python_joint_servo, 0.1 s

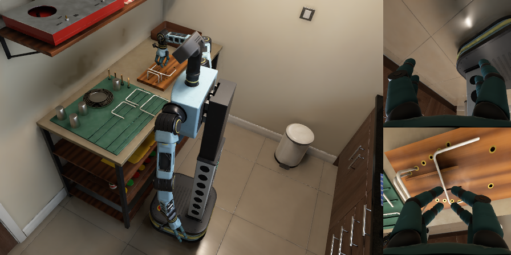R joints 74 81 -81 76 -90 82 -76, 439 -558 958, 2 1 -100, -34 -94 -1, 13, tips 18 -15 131, 19 15 131, -19 15 131, -19 -15 131. L joints -12 33 -76 43 -122 17 -21, -63 328 481, -31 -5 -95, 70 -68 -19, 112, tips 19 66 131, 19 -66 131, -19 -66 131, -19 66 131. Torso joints 746. Base. Camera -236 1053 2128, 17 -68 -72, -94 -33 10
right.servo_j([1.284, 1.421, -1.413, 1.330, -1.574, 1.423, -1.321])
right.gripper.move(0.013)
right.move_thumb(0.018, -0.015, 0.131)
right.move_index(0.019, 0.015, 0.131)
right.move_middle(-0.019, 0.015, 0.131)
right.move_ring(-0.019, -0.015, 0.131)
left.servo_j([-0.213, 0.569, -1.325, 0.745, -2.132, 0.290, -0.372])
left.gripper.move(0.112)
left.move_thumb(0.019, 0.066, 0.131)
left.move_index(0.019, -0.066, 0.131)
left.move_middle(-0.019, -0.066, 0.131)
left.move_ring(-0.019, 0.066, 0.131)
torso.move(0.746)
base.move(0.000, 0.000, 0.000)

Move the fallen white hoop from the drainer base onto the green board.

right.servo_j([1.290, 1.376, -1.400, 1.278, -1.563, 1.448, -1.527])
